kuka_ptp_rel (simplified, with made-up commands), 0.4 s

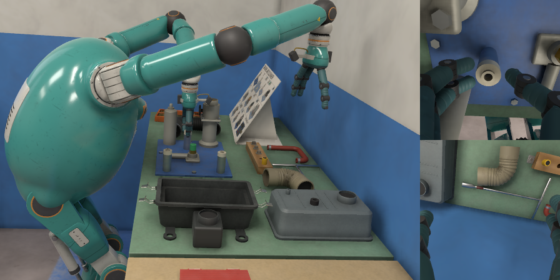R joints 131 70 -89 59 107 -105 -73, 589 -363 302, 0 0 -100, 0 100 0, 126, tips 0 -75 146, 12 74 147, -12 74 147. L joints 132 49 -101 125 -80 64 -6, 359 44 80, 1 0 -100, -26 -97 -1, 34, tips 0 26 145, 12 -25 147, -12 -24 146. Torso joints 409. Base. Camera -125 -1424 572, 35 88 -32, 94 -34 7

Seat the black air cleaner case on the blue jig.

L: PTP_REL {A1 6.49, A2 6.04, A3 5.20, A4 -0.90, A5 11.21, A6 6.66, A7 -6.61}
L: GRIP(33.6)
